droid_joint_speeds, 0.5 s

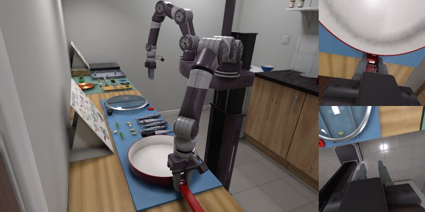R joints 60 20 40 104 0 16 -60, 217 -463 171, 0 1 -100, -1 -100 -1, 35. L joints 39 80 -4 70 0 33 -130, 444 501 50, 0 0 -100, -100 1 0, 29. Torso joints 875. Base. Camera 730 982 577, -35 -85 -39, -93 37 2

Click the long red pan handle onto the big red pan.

[0.01, 0.00, 0.00, 0.00, 0.01, 0.00, -0.02, 0.63, 0.00, -0.09, 0.01, 0.08, 0.00, 0.00, 0.00, 0.84, 0.001, 0.000, 0.000, 0.000]
